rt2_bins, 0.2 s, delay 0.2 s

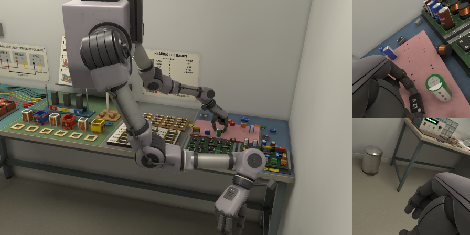R 419 -349 111, 9 -19 -98, -77 -63 5, 26, tips 15 26 124, 22 67 125, 5 67 125, -11 40 66, -27 38 59. L 492 528 13, 0 0 -100, -100 8 0, 14, tips 14 -26 124, 22 -68 126, 5 -44 68, -11 -40 60, -27 -37 55. Base. Camera 217 -1118 844, 2 91 -42, 100 -1 3

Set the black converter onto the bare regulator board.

0 128 128 128 128 128 128 186 128 128 128 128 128 128 128 128 128 128 128 128 128 128 128 128 128 131 128 128 128 254 128 128 128 128 128 128 128 128 127 128 127 127 128 128 127 128 128 128
